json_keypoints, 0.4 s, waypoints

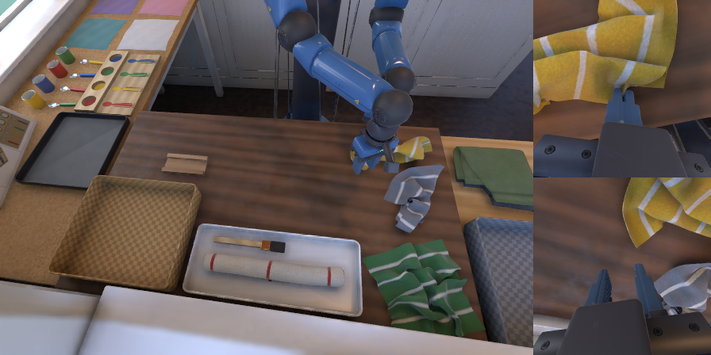R 507 160 903, 0 0 -100, -43 90 0, 33. L 346 212 834, 1 -1 -100, -44 -90 0, 2. Base. Camera 916 -19 1540, -47 -12 -87, -13 99 -6
{"right": {"points": [506.5, 159.6, 1023.0, 518.1, 136.0, 902.9, 495.3, 183.7, 903.0]}, "left": {"points": [345.7, 212.9, 953.9, 341.5, 202.2, 833.9, 351.4, 222.2, 833.8]}, "base": [0.0, 0.0, 0.000]}

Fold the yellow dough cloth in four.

{"right": {"points": [495.1, 163.0, 1015.0, 508.7, 137.6, 895.0, 481.9, 188.8, 895.1]}, "left": {"points": [338.8, 213.8, 961.9, 338.5, 204.3, 841.9, 347.5, 222.2, 842.1]}, "base": [-0.1, 0.1, 0.000]}
